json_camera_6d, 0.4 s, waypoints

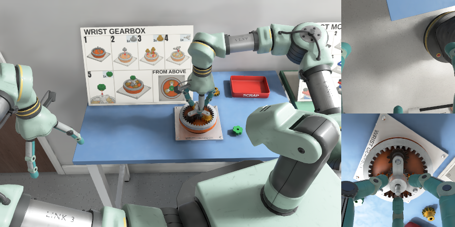R 101 -30 994, 2 68 73, -2 -73 69, 36, tips 0 -25 147, 22 13 147, -23 13 146. L -333 96 775, 2 68 73, 95 -24 20, 142, tips 0 82 147, 71 -41 147, -71 -41 147. Camera 803, -1 -68 -73
{"right": {"position": [0.101, -0.030, 0.994], "rotation": [-1.000, 0.023, 0.000, -0.017, -0.728, 0.685], "gripper": 0.036, "thumb": [0.000, -0.025, 0.147], "index": [0.022, 0.013, 0.147], "middle": [-0.023, 0.013, 0.146]}, "left": {"position": [-0.333, 0.096, 0.775], "rotation": [-0.310, -0.689, 0.655, 0.951, -0.237, 0.200], "gripper": 0.142, "thumb": [0.000, 0.082, 0.147], "index": [0.071, -0.041, 0.147], "middle": [-0.071, -0.041, 0.147]}}

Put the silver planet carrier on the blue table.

{"right": {"position": [0.100, -0.022, 1.002], "rotation": [-1.000, 0.021, -0.002, -0.017, -0.730, 0.684], "gripper": 0.021, "thumb": [0.000, -0.017, 0.147], "index": [0.015, 0.009, 0.147], "middle": [-0.017, 0.010, 0.146]}, "left": {"position": [-0.333, 0.096, 0.775], "rotation": [-0.310, -0.689, 0.655, 0.950, -0.238, 0.200], "gripper": 0.142, "thumb": [0.000, 0.082, 0.147], "index": [0.071, -0.041, 0.147], "middle": [-0.071, -0.041, 0.147]}}
